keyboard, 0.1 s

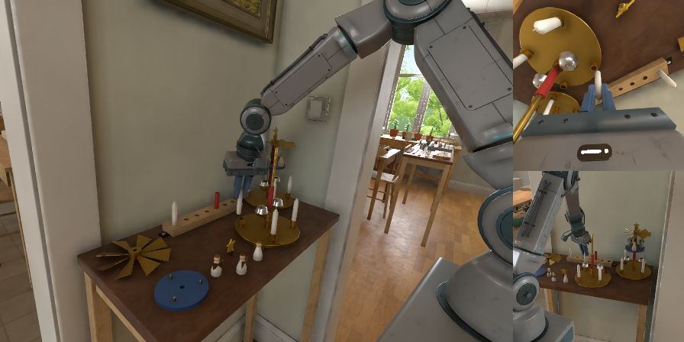R -21 255 661, -11 96 25, -92 0 -40, 12. Base. Camera 369, 3 27 96, 100 -9 0

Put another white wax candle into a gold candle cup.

> d1 x12
